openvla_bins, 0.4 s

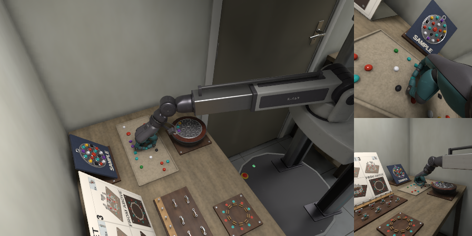R -134 136 1046, 0 72 69, -93 26 -27, 0, tips 18 37 104, 19 58 103, 7 34 79, -8 30 72, -17 31 64. Base. Camera 828, 0 -72 -69

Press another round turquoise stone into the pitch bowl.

145 105 111 128 132 129 0 128 128 128 128 128 128 128 128 128 128 128 128 128 128 128 128 128 128
